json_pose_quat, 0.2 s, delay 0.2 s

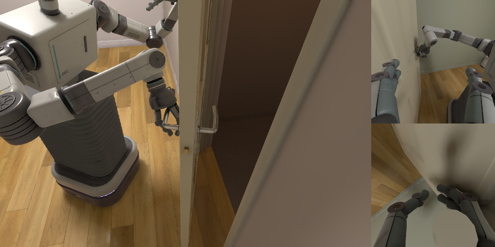R 685 -203 950, 46 -29 -84, 88 8 46, 15, tips 0 -17 146, 12 15 147, -12 16 147. L 496 208 1190, 18 -95 -26, -98 -19 3, 126, tips 0 75 145, 12 -74 147, -12 -74 147. Camera 897 -684 1506, -24 67 -70, 94 34 1
{"right": {"position": [0.685, -0.203, 0.950], "rotation": [0.279, 0.674, 0.681, 0.061], "gripper": 0.015, "thumb": [0.000, -0.017, 0.146], "index": [0.012, 0.015, 0.147], "middle": [-0.012, 0.016, 0.147]}, "left": {"position": [0.496, 0.208, 1.190], "rotation": [0.398, 0.618, -0.497, 0.462], "gripper": 0.126, "thumb": [0.000, 0.075, 0.145], "index": [0.012, -0.074, 0.147], "middle": [-0.012, -0.074, 0.147]}}

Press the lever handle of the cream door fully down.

{"right": {"position": [0.692, -0.229, 0.926], "rotation": [0.390, 0.626, 0.675, -0.012], "gripper": 0.007, "thumb": [0.000, -0.009, 0.146], "middle": [-0.012, 0.015, 0.147]}, "left": {"position": [0.495, 0.209, 1.189]}}
